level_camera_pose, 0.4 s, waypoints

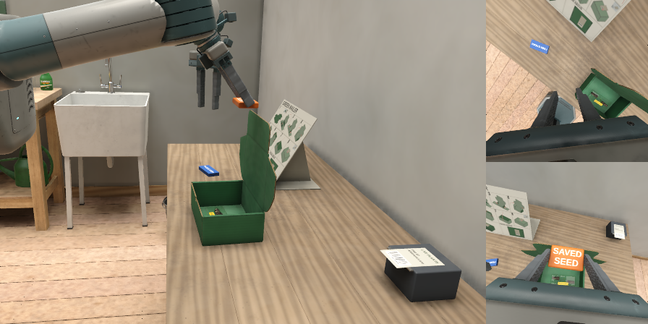R 12 173 1124, 56 82 13, 23 0 -97, 84. L -102 231 1342, 0 100 0, 85 0 -53, 46. Base. Camera 542, 1 30 95, 100 -5 0
R503543531556582513523500403084 L474558586500600500585500447046 B500500500

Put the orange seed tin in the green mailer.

R482546526556582513523500403082
